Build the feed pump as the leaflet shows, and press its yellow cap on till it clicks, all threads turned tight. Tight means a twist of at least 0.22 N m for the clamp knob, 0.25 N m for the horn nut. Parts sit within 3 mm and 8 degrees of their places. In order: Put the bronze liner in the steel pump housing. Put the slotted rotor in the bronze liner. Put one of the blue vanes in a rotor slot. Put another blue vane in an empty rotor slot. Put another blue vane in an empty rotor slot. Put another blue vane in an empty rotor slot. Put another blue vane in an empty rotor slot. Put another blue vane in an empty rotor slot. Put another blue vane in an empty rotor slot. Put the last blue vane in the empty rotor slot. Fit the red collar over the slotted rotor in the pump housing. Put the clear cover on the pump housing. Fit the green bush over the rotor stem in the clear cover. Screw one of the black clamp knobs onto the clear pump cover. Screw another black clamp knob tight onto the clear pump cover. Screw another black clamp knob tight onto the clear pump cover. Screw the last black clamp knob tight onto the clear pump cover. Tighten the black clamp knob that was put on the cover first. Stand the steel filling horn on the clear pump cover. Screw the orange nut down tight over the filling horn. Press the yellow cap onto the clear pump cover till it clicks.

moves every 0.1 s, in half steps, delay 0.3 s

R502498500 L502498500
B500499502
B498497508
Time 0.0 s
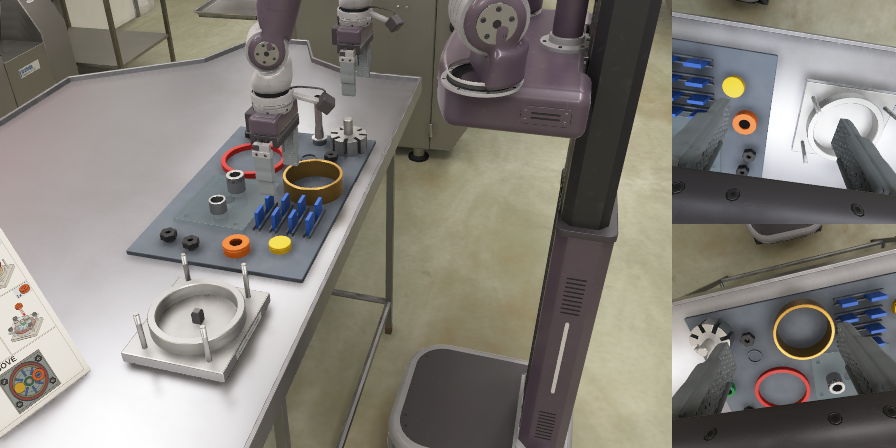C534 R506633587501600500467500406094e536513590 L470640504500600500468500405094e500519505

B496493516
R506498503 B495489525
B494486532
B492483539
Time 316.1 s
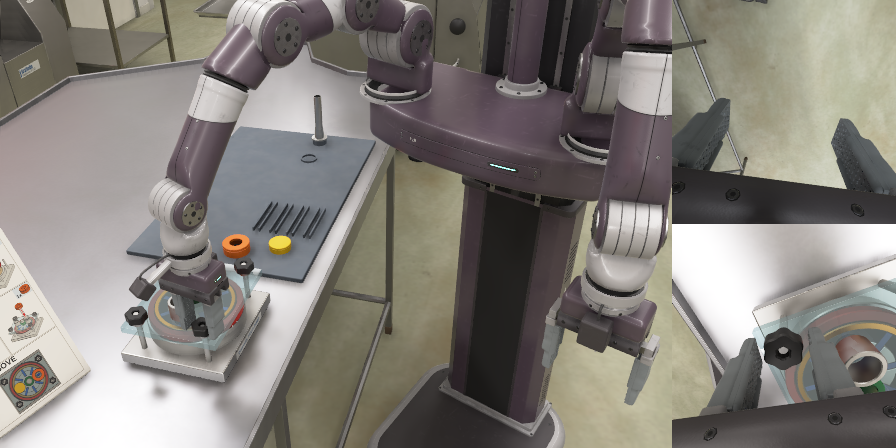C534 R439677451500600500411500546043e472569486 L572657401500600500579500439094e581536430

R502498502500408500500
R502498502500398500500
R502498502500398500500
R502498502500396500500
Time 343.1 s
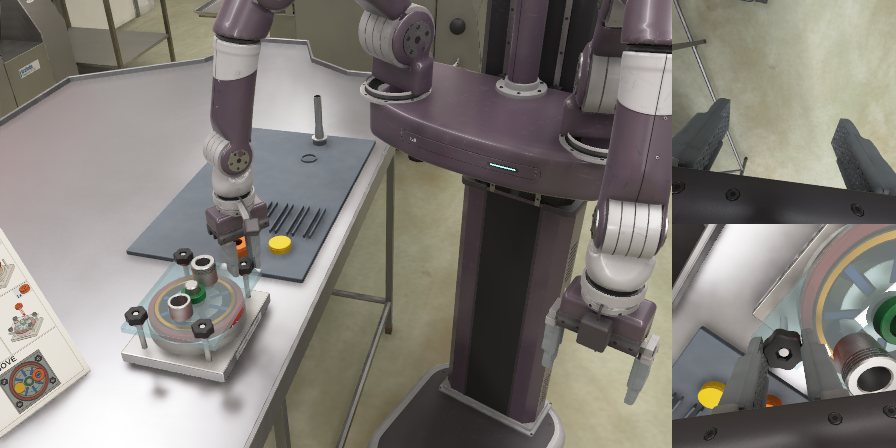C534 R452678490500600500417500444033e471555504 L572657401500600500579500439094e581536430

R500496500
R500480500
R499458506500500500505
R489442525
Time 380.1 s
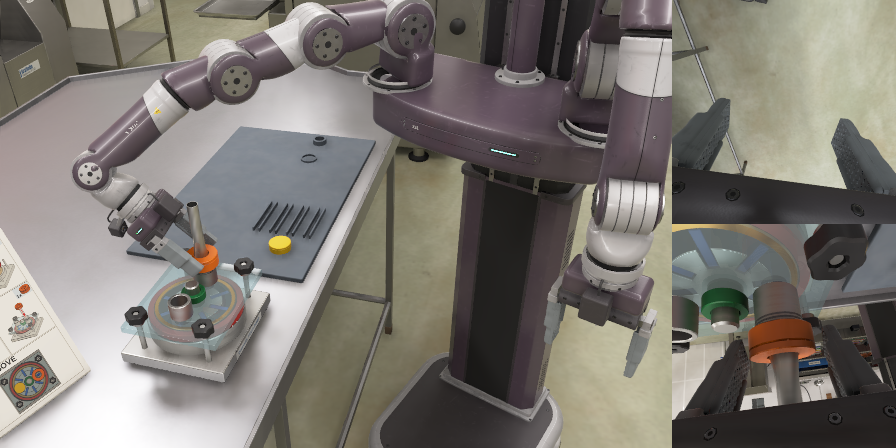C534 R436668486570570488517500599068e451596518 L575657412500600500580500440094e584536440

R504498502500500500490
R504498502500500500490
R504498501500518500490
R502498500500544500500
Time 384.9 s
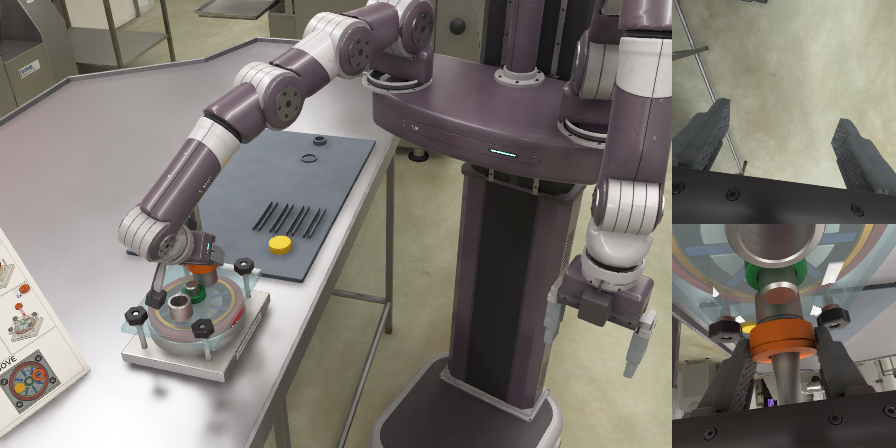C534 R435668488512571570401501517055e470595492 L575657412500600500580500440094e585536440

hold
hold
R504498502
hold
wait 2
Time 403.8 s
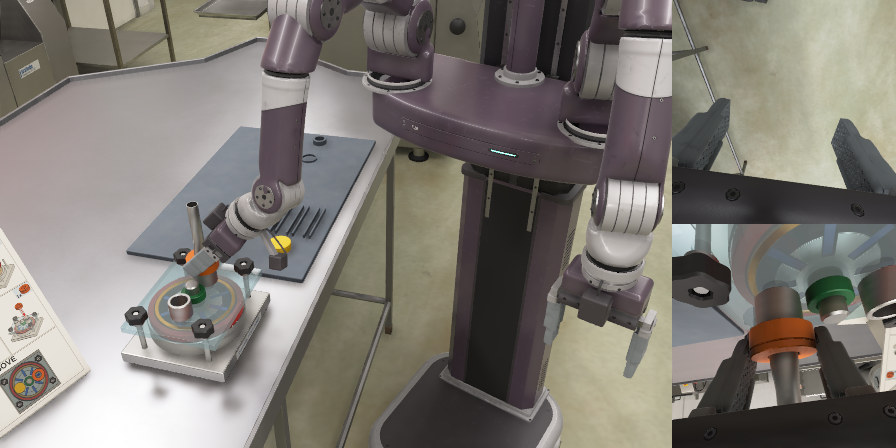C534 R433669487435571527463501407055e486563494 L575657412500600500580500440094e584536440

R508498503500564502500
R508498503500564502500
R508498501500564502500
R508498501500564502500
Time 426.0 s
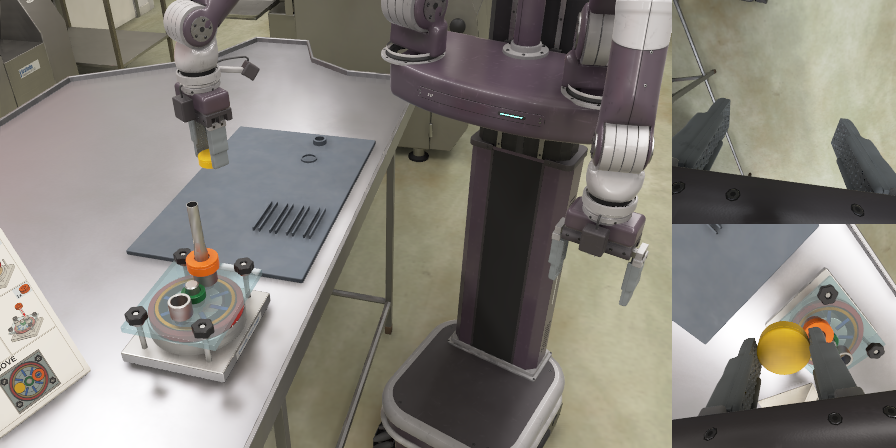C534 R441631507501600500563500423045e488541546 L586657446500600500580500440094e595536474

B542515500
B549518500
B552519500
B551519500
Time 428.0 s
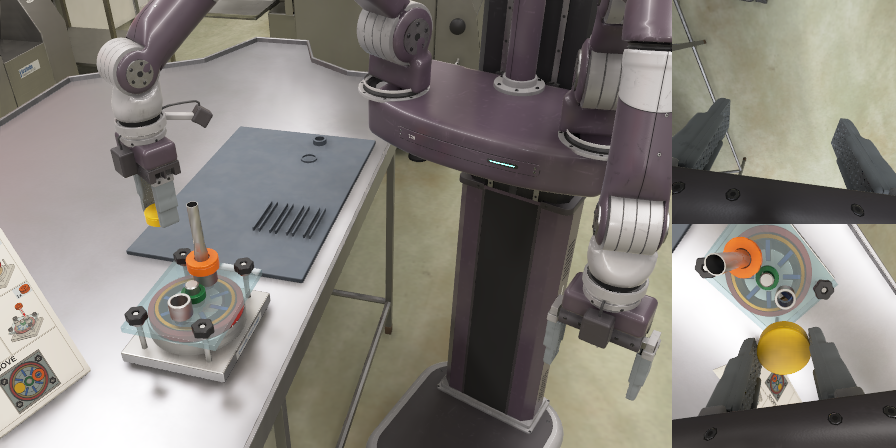C534 R428632465500600500563500423045e475541503 L573657403500600500580500440094e582536431

R500600500
R502596502
R502574502
R502550502
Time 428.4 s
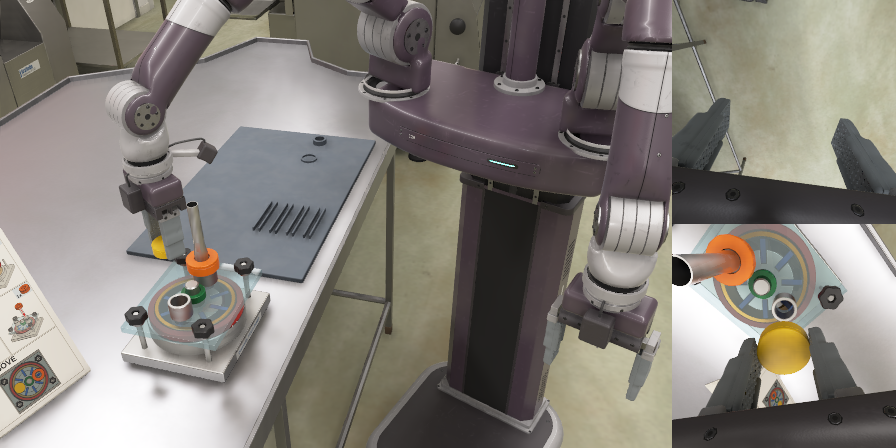C534 R428649464501600501563500422045e471548500 L573657403500600501580500440094e582536431

R502524502
hold
hold
R502498502
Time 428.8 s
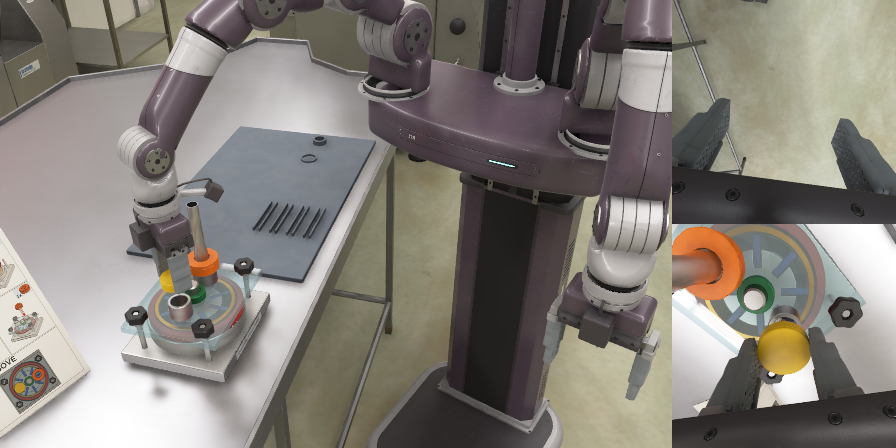C534 R428664464501600500563500422045e468559497 L573657403500600500580500440094e582536431

R502500502
R502512500
R502524500
R500526500
R500524502
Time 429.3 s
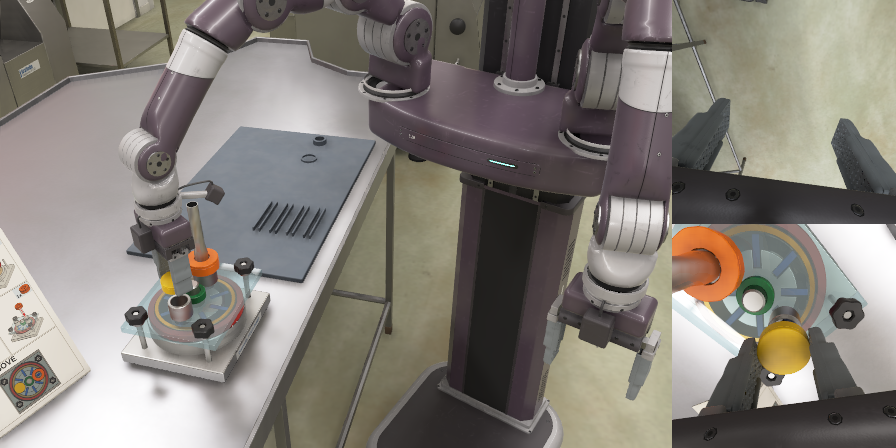C534 R428664464501600500563500422045e467559497 L573657403500600500580500440094e582536431

R502514502
hold
hold
hold
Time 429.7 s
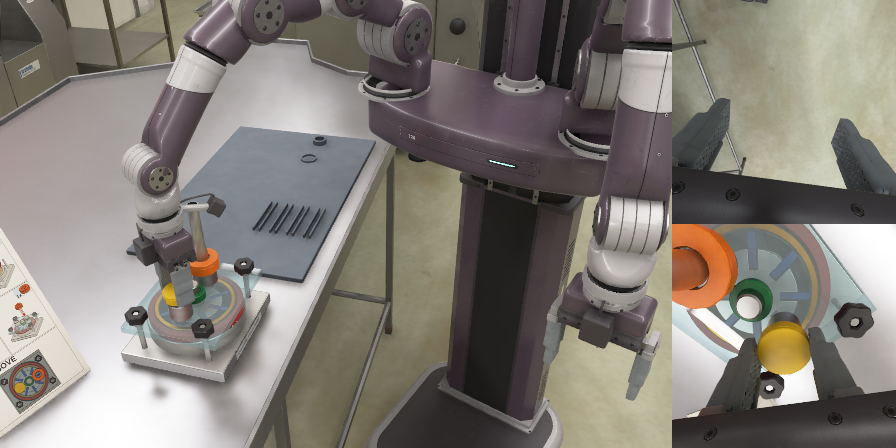C534 R428670464501600500563500422045e466564496 L573657403500600500580500440094e582536431

hold
R500500502
R500502502
R502506502
R502508500
R502508500
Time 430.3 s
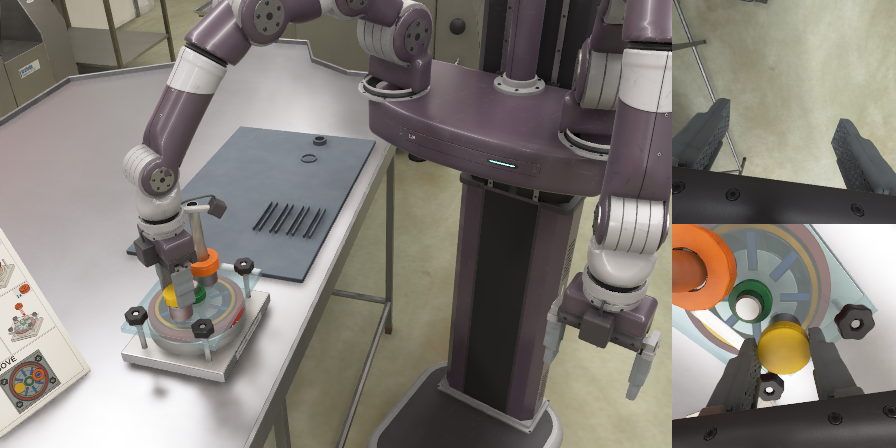C534 R428670464501600500563500422045e466564496 L573657403500600500580500440094e582536431

R500508502
R502510502
R502508502
R502506502
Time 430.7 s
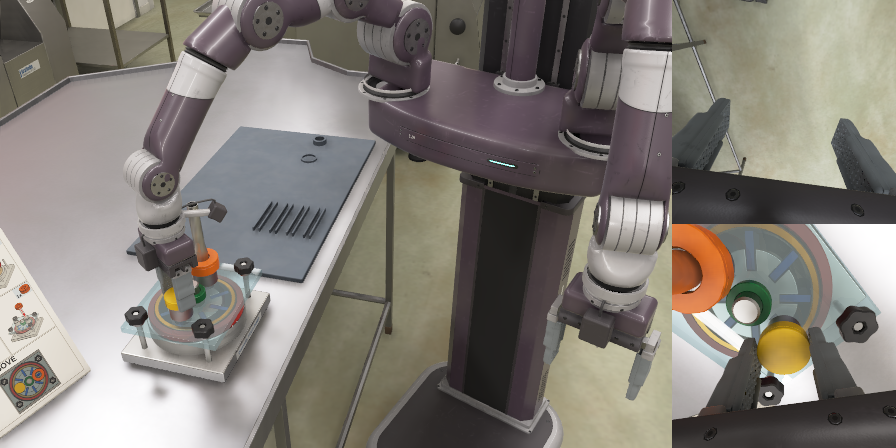C534 R428672464501600500563500422045e466566495 L573657403500600500580500440094e582536431

hold
R502498502
hold
hold
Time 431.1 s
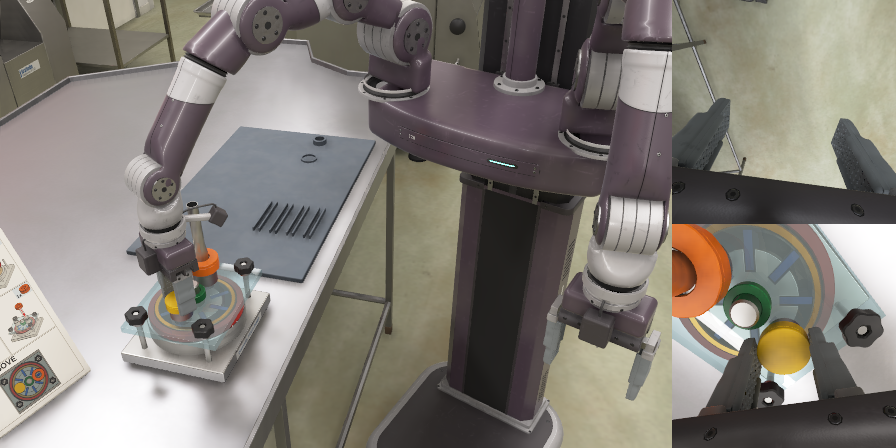C534 R428674464500600500563500422045e466567495 L573657403500600500580500440094e582536431

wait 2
R502502502
R502506502
R502510502
R502514502
R502516502
R502518502
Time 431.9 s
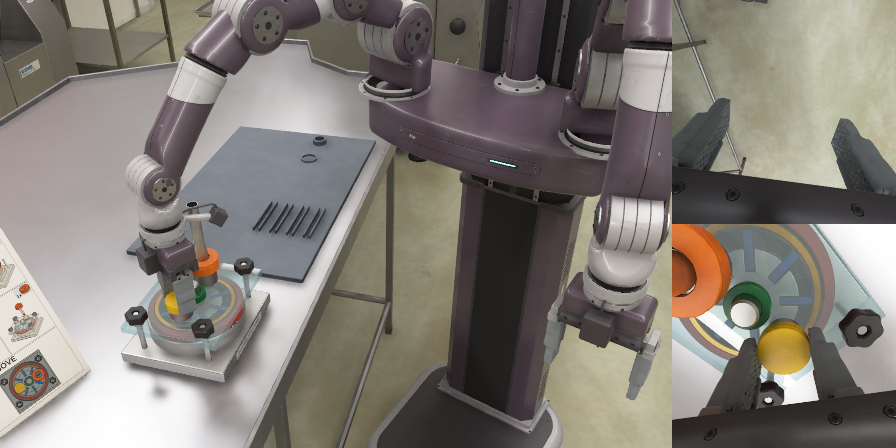C534 R428674464500600500563500422045e465567495 L573657403500600500580500440094e582536431

R502520502
hold
R502522502
R502520502
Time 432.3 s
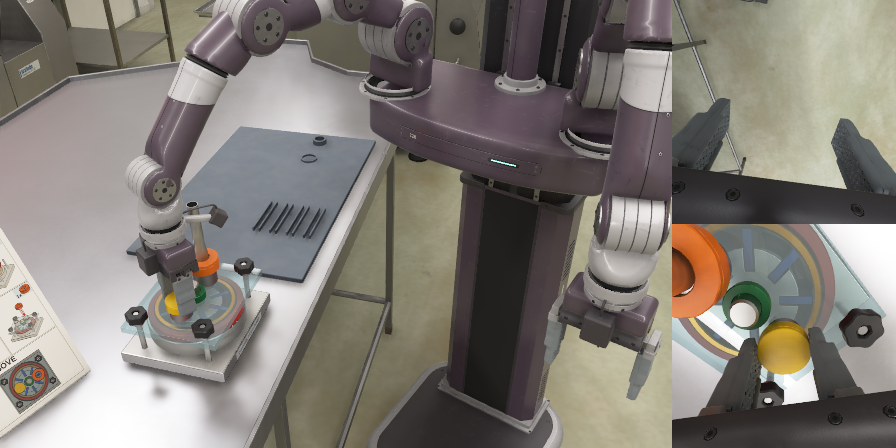C534 R428675464500600500563500422045e465568495 L573657403500600500580500440094e582536431

R502514502
R502506502
hold
R502504502
hold
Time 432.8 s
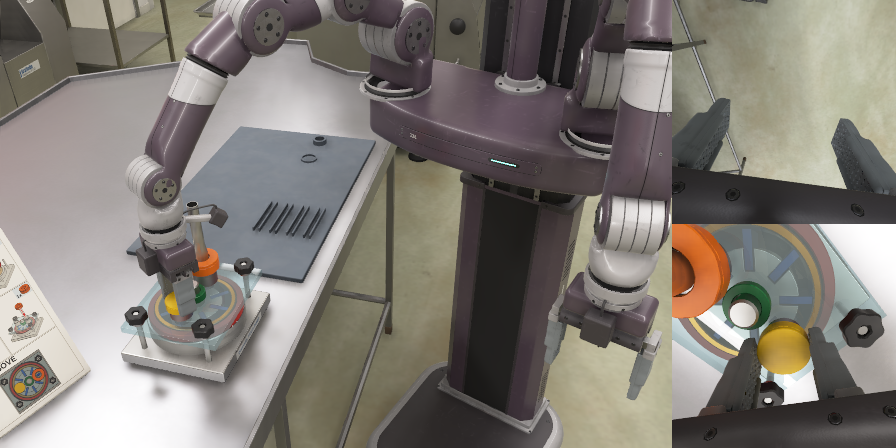C534 R428675464500600500563500422045e465568495 L573657403500600500580500440094e582536431

hold
R500498502
hold
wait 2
R500498502500500500511
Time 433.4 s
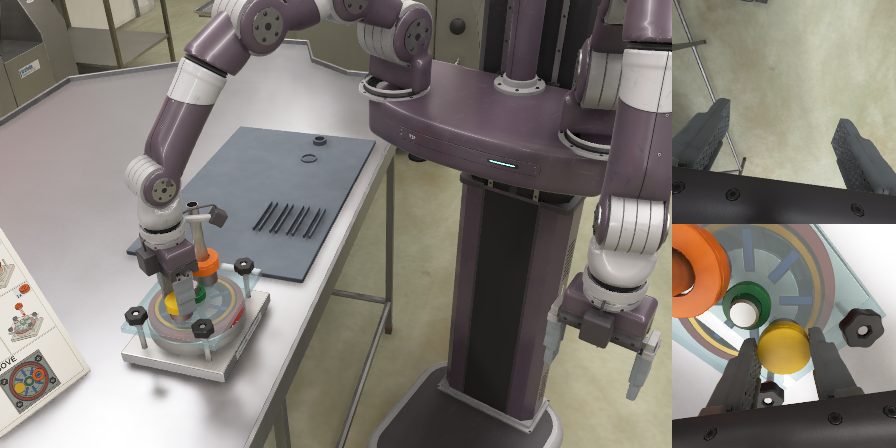C534 R428675464501600500563500422045e465567495 L573657403500600500580500440094e582536431

hold
hold
R502488502
R506474501500500500538
R523458495500496500500
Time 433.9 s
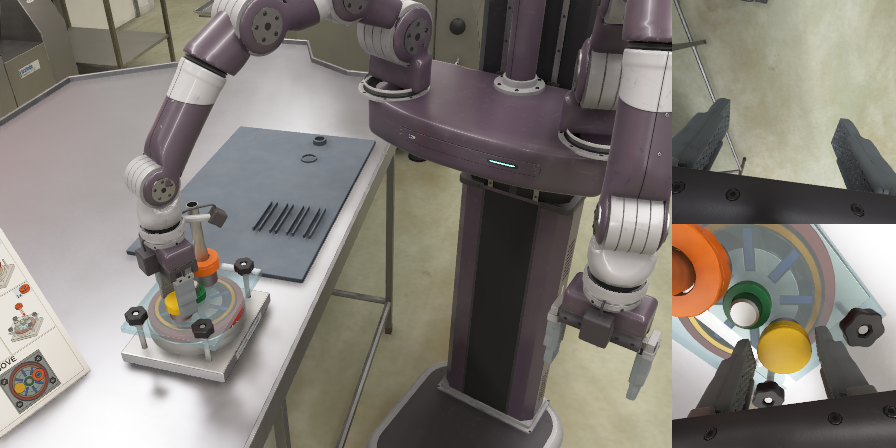C534 R428675464501600500563500422056e465567495 L573657403500600500580500440094e582536431

R544446488500490500500
R563442480500486500500
R576446475500484500500
R584450475500480498500
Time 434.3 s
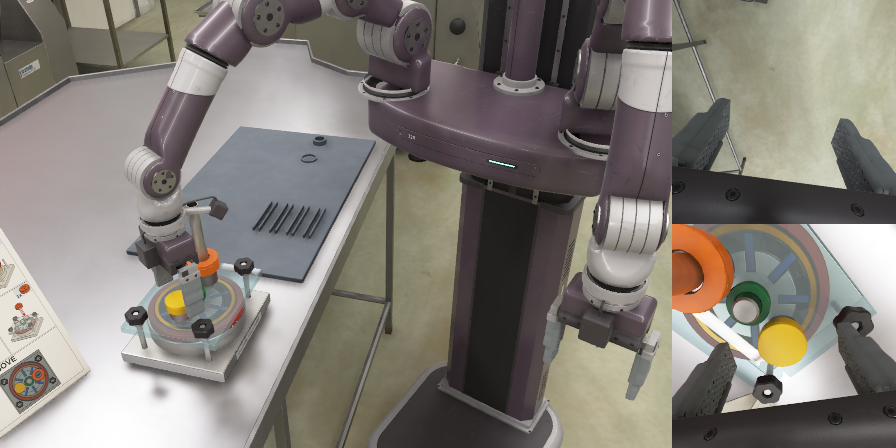C534 R429670464500600500564500423094e467563495 L573657403500600500580500440094e582536431

R584450475500480498500
R580452476500480498500
R576456477500480498500
R563464482500484498500
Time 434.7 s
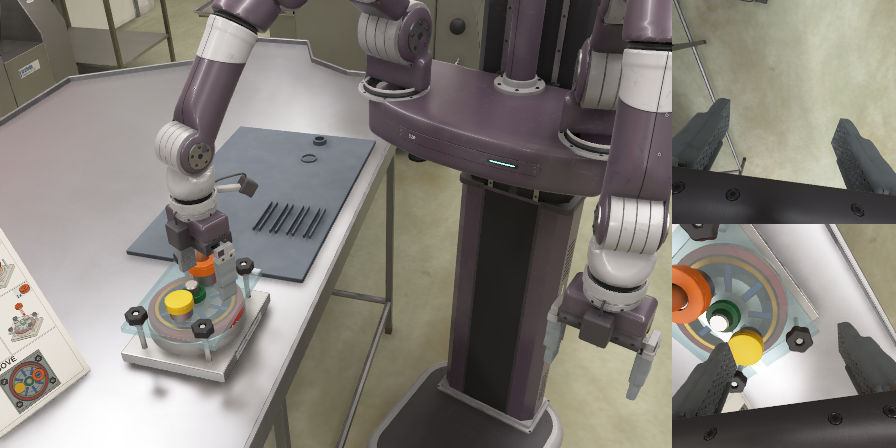C534 R445658458500600500573500431094e478550494 L573657403500600501580500440094e582536431

R544474488500488498500
R523486493
R508494499
hold
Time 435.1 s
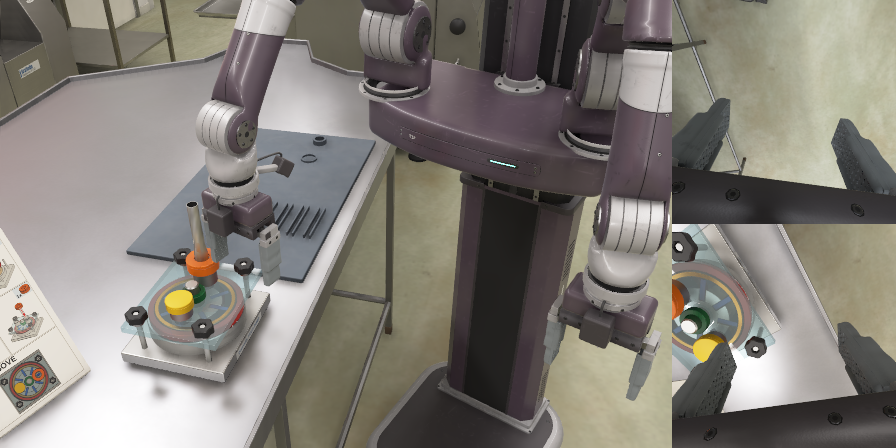C534 R460649453500600500581500442094e488542493 L573657403500600501580500440094e582536431

hold
hold
hold
hold
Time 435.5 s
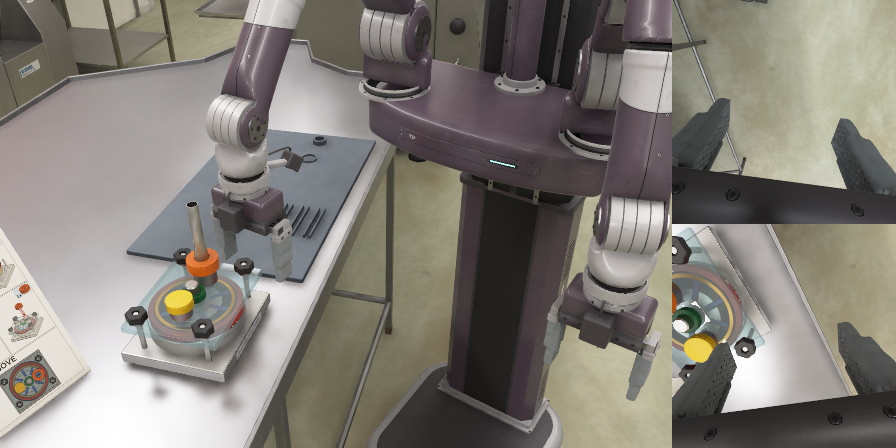C534 R463647452501600500583500444094e490540493 L573657403500600501580500440094e582536431

hold
hold
hold
hold
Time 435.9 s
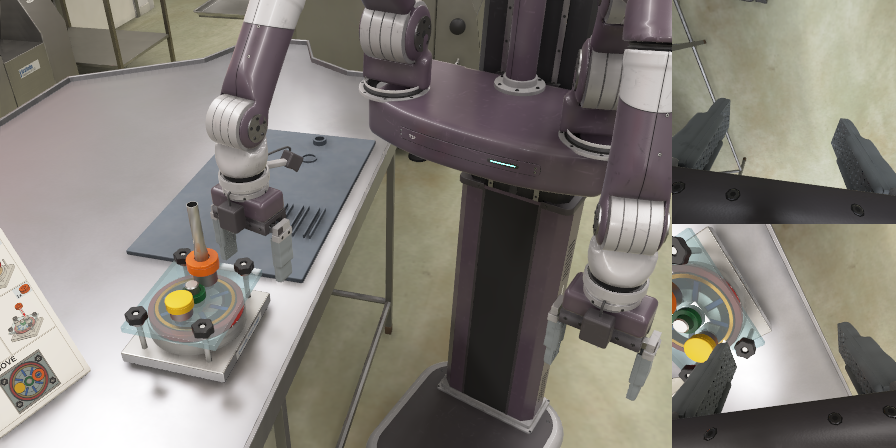C534 R463647452501600500583500444094e490540493 L573657403500600500580500440094e582536431

hold
hold
hold
hold
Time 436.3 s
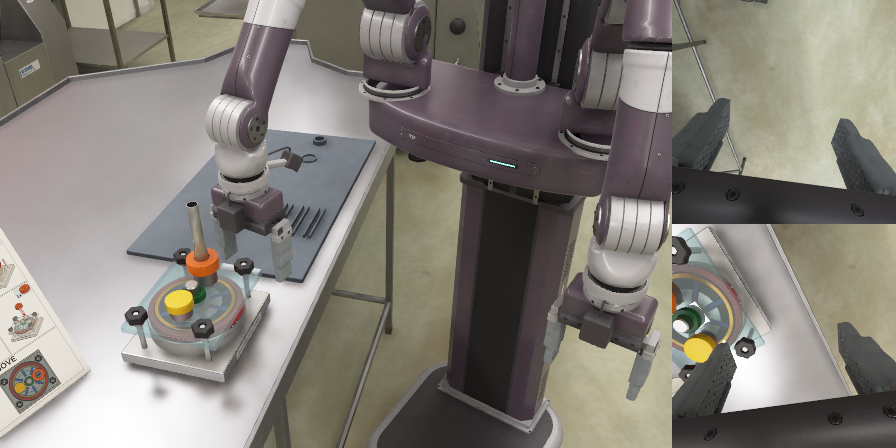C534 R463647452501600500583500444094e490540493 L573657403500600501580500440094e582536431

done
